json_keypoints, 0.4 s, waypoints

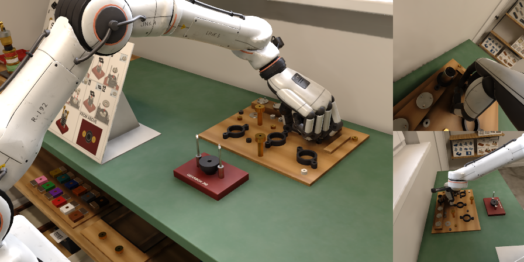R 800 -133 5, 8 1 -100, 20 -98 1, 11, tips 25 43 154, 25 90 156, 9 61 98, -14 58 88, -30 57 79. Base. Camera -20 -633 566, 58 65 -49, 71 -70 -8
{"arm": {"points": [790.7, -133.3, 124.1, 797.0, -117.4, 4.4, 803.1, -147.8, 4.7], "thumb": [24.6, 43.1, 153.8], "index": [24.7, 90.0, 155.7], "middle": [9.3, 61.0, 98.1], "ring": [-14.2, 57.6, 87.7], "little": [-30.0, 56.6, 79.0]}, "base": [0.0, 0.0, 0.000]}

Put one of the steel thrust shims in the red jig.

{"arm": {"points": [790.3, -132.9, 129.3, 797.2, -122.2, 9.6, 801.2, -141.8, 9.7], "thumb": [25.1, 46.3, 152.8], "index": [25.7, 86.1, 154.7], "middle": [9.3, 60.8, 92.5], "ring": [-14.2, 59.1, 82.3], "little": [-30.0, 58.0, 74.8]}}
